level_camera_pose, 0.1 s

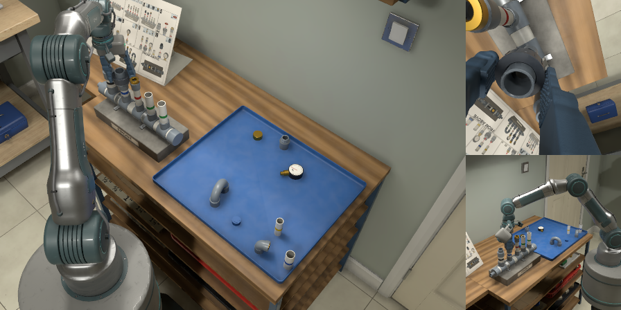R -383 1004 1140, 0 100 -1, -99 0 -12, 55. Base. Camera 1209, 1 78 63, 100 -1 0
R404751535500600499401500488055 B500500500

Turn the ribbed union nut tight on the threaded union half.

R404751537500600500401500513054
